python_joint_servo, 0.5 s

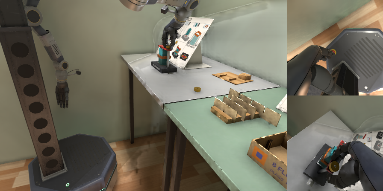R joints 49 54 -74 61 87 -75 -79, 522 -233 938, 0 -1 -100, 17 99 -1, 35, tips 15 22 124, 24 72 126, 6 72 125, -10 40 66, -21 39 60. L joints 12 -21 5 39 16 -29 53, 42 153 564, -16 -71 -69, 2 -70 72, 96, tips 15 12 123, 21 -106 124, 4 -106 125, -13 -107 122, -28 -104 102. Torso joints 721. Base. Camera -106 -953 1109, 50 75 -43, 84 -55 1
right.servo_j([0.861, 0.942, -1.291, 1.067, 1.523, -1.312, -1.372])
right.gripper.move(0.035)
right.move_thumb(0.015, 0.022, 0.124)
right.move_index(0.024, 0.072, 0.126)
right.move_middle(0.006, 0.072, 0.125)
right.move_ring(-0.010, 0.040, 0.066)
right.move_little(-0.021, 0.039, 0.060)
left.servo_j([0.205, -0.368, 0.086, 0.682, 0.280, -0.506, 0.934])
left.gripper.move(0.096)
left.move_thumb(0.015, 0.012, 0.123)
left.move_index(0.021, -0.106, 0.124)
left.move_middle(0.004, -0.106, 0.125)
left.move_ring(-0.013, -0.107, 0.122)
left.move_little(-0.028, -0.104, 0.102)
torso.move(0.721)
base.move(0.000, 0.000, 0.000)

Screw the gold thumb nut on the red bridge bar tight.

right.servo_j([0.541, 1.109, -1.288, 0.631, 1.652, -1.652, -2.056])
right.gripper.move(0.024)
right.move_thumb(0.015, 0.027, 0.124)
right.move_index(0.024, 0.065, 0.126)
right.move_middle(0.007, 0.066, 0.125)
left.servo_j([0.205, -0.368, 0.086, 0.678, 0.281, -0.502, 0.932])
